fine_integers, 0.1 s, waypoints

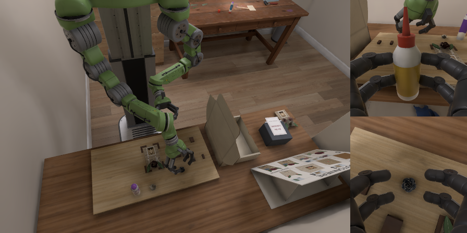R 623 111 68, 55 22 -80, 38 -93 0, 43, tips 18 -31 131, 18 29 130, -18 29 129, -18 -29 130. L 378 109 95, 98 6 -17, 6 -100 0, 31, tips 19 21 131, 18 -26 130, -18 -25 131, -18 23 131. Base. Camera 879 -50 899, -53 20 -82, 28 96 6
62327,11095,6837,-28215,-5522,-9280,4347,1845,-3054,13061,1842,2894,12976,-1842,2928,12938,-1842,-2935,12964,37795,10883,9471,-23791,-678,-19954,3121,1857,2091,13149,1842,-2631,12997,-1842,-2459,13062,-1842,2254,13093,0,0,0

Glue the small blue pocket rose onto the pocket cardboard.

64020,11871,4618,-28234,-5507,-9310,3764,1845,-2654,12961,1842,2594,12976,-1842,2818,13011,-1842,-2735,12964,37841,10869,9423,-23871,-712,-19990,1731,1845,1021,12620,2042,-1331,12497,-1642,-1359,12662,-1642,1454,12793,8,27,-8
